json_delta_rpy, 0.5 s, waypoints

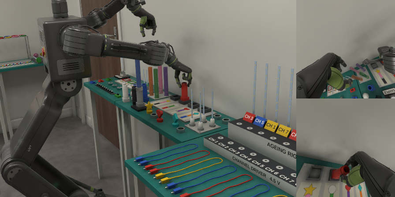R 607 35 857, 2 1 -100, 97 -24 2, 14, tips 15 27 124, 15 68 125, 6 45 62, -10 42 56, -22 41 51. L 489 200 1117, 0 -1 -100, -97 -26 0, 28, tips 15 -17 124, 15 -77 125, 6 -43 75, -10 -40 66, -22 -39 60. Base. Camera -184 -1518 1352, 34 89 -31, 93 -37 -6

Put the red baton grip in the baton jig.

{"right": {"position": {"x": 0.2, "y": -0.7, "z": -11.2}, "grip": 0.00, "thumb": {"thumb_x": 0.9, "thumb_y": 15.6, "thumb_z": -4.4}, "index": {"index_x": 2.4, "index_y": -15.8, "index_z": -4.4}, "middle": {"middle_x": 0.0, "middle_y": 0.0, "middle_z": -0.1}, "ring": {"ring_x": -0.5, "ring_y": -0.5, "ring_z": 0.7}, "little": {"little_x": 0.4, "little_y": 0.0, "little_z": -0.1}}, "left": {"position": {"x": -0.1, "y": -0.1, "z": 0.1}, "thumb": {"thumb_x": 0.1, "thumb_y": 0.1, "thumb_z": 0.0}, "index": {"index_x": 0.0, "index_y": -0.2, "index_z": 0.0}, "middle": {"middle_x": 0.0, "middle_y": 0.0, "middle_z": 0.1}, "ring": {"ring_x": 0.0, "ring_y": 0.0, "ring_z": -0.2}, "little": {"little_x": 0.2, "little_y": 0.0, "little_z": 0.1}}}
